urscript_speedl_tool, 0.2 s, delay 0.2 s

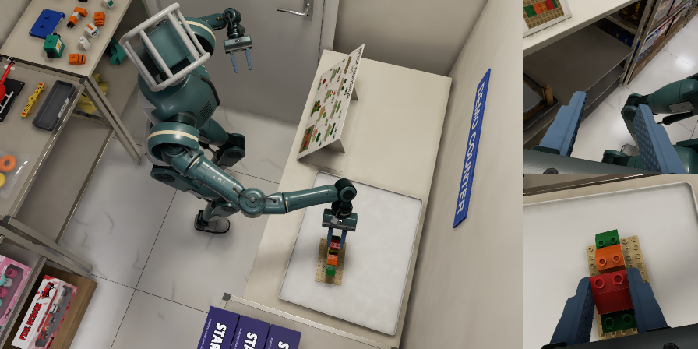R 173 1597 428, -12 75 -65, -98 0 19, 31. L -154 1597 1162, 19 46 -87, -98 1 -21, 46. Base. Camera 1741, -4 92 40, 100 5 0

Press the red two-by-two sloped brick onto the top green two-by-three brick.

speedl(in_tool([0.022, 0.003, -0.024, 0.04, 0.11, -0.01]), a=5) # right
rq_move(255) # right
speedl(in_tool([0.000, 0.000, 0.000, 0.00, 0.00, 0.00]), a=5) # left
rq_move(148) # left
set_base([0.000, 0.000, 0.00])
